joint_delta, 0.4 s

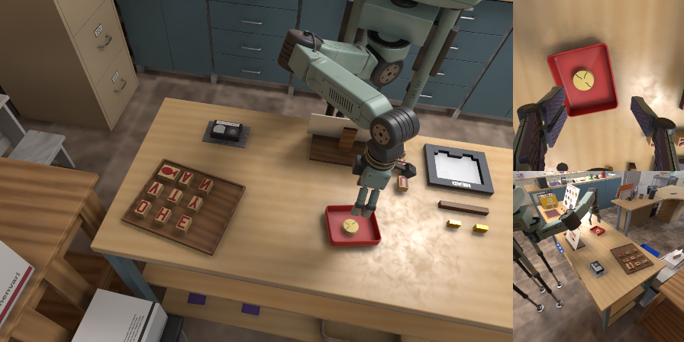R joints 38 114 -80 94 -66 97 -48, 713 114 119, 0 0 -100, -95 -30 0, 80. Torso joints 597. Base. Camera 1273 101 873, -53 -27 -80, -48 88 2

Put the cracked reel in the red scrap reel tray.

done
